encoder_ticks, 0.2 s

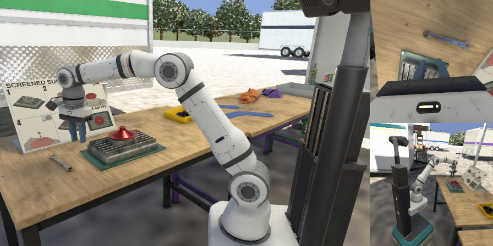R joints 13 32 71 0 77 -85, 658 -143 98, -1 -1 -100, 95 -32 0, 30. Torso joints 302. Base. Camera 213 685 461, 7 -94 -32, -100 -8 3
2199,2417,2854,2043,2924,1083,30,302,0,0,2048

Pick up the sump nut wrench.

2188,2430,2847,2042,2917,901,30,302,0,0,2048
